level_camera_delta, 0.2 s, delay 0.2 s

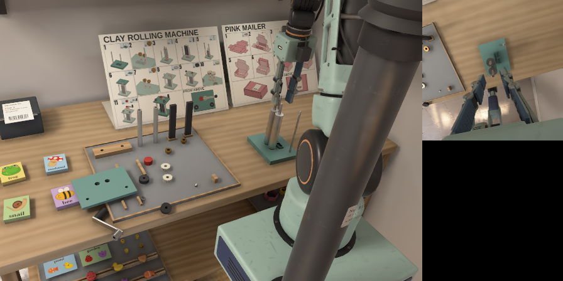R 254 496 959, 0 100 1, 90 0 43, 37. Base. Camera 698, 5 57 82, 100 -9 0

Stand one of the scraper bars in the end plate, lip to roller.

R430472513500499500500 B500500500
